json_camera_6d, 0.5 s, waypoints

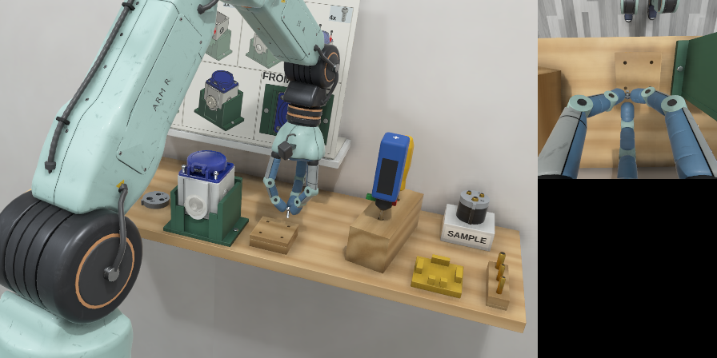R 38 46 1066, -14 96 26, -66 -28 70, 9, tips 0 -12 147, 11 7 146, -10 6 145. Base. Camera 591, 6 -89 -46
{"arm": {"position": [0.038, 0.046, 1.066], "rotation": [-0.740, 0.073, -0.668, -0.658, -0.283, 0.698], "gripper": 0.009, "thumb": [0.000, -0.012, 0.147], "index": [0.011, 0.007, 0.146], "middle": [-0.010, 0.006, 0.145]}, "base": [0.000, 0.000, 0.000]}

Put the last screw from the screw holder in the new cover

{"arm": {"position": [-0.021, -0.045, 1.048], "rotation": [-0.952, -0.174, -0.253, -0.179, -0.355, 0.918], "gripper": 0.006, "thumb": [0.000, -0.010, 0.146], "index": [0.009, 0.005, 0.146], "middle": [-0.011, 0.006, 0.145]}, "base": [0.000, 0.000, 0.000]}
